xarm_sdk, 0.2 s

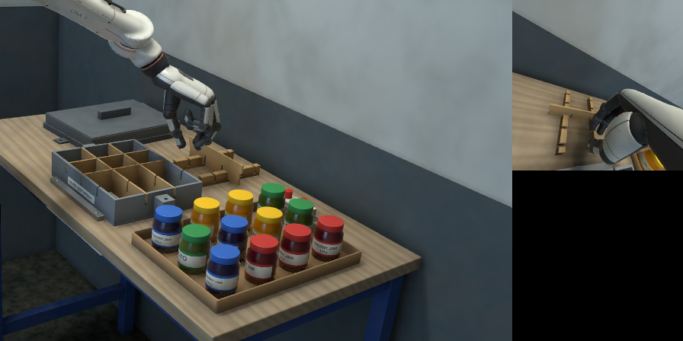R 709 111 98, 6 -3 -100, 95 -29 7, 17, tips 21 47 176, 34 85 178, 9 86 178, -14 57 94, -30 56 84. Base. Camera 9 -1335 690, 49 79 -38, 87 -48 12
arm.set_servo_cartesian([708.7, 111.1, 98.3, 176.0, 0.8, 72.8])
arm.set_gripper_position(105)
arm.move_thumb(21.0, 47.3, 176.4)
arm.move_index(34.1, 85.1, 177.7)
arm.move_middle(8.9, 85.8, 178.0)
arm.move_ring(-13.8, 57.3, 93.8)
arm.move_little(-30.1, 56.0, 84.1)
base.move(0.0, 0.0, 0.0)

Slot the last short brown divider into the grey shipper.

arm.set_servo_cartesian([736.1, 116.7, 97.1, 175.6, 0.2, 82.4])
arm.set_gripper_position(104)
arm.move_thumb(20.9, 47.3, 176.4)
arm.move_index(34.1, 85.2, 177.7)
arm.move_middle(8.9, 85.9, 177.9)
arm.move_ring(-13.8, 56.9, 93.5)
arm.move_little(-29.8, 56.0, 83.9)
base.move(0.0, 0.1, 0.0)
